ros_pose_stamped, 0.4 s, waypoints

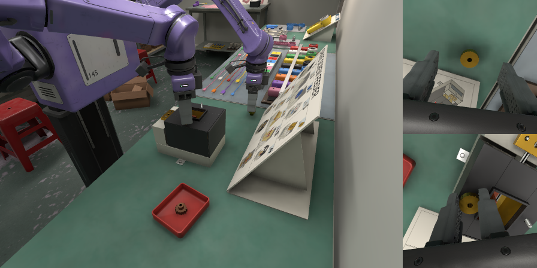R 464 -87 933, 0 0 -100, -59 81 0, 24. L 567 222 833, 1 0 -100, -17 98 0, 76. Base. Camera 729 -513 1244, -37 71 -60, 90 43 -5
right_pose: {position: {x: 0.4641, y: -0.0867, z: 0.9329}, orientation: {x: 0.309, y: -0.951, z: -0.001, w: 0.001}}
right_gripper: {position: 0.0240}
left_pose: {position: {x: 0.5673, y: 0.2220, z: 0.8333}, orientation: {x: -0.087, y: 0.996, z: 0.001, w: 0.003}}
left_gripper: {position: 0.0762}
base: {forward: 0.0000, left: 0.0000, turn_left: 0.000}

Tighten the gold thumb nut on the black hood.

right_pose: {position: {x: 0.4649, y: -0.0855, z: 0.9327}, orientation: {x: -0.257, y: -0.966, z: -0.001, w: 0.000}}
right_gripper: {position: 0.0000}
left_pose: {position: {x: 0.5679, y: 0.2225, z: 0.8327}, orientation: {x: -0.087, y: 0.996, z: 0.000, w: 0.002}}
base: {forward: 0.0001, left: 0.0000, turn_left: 0.000}
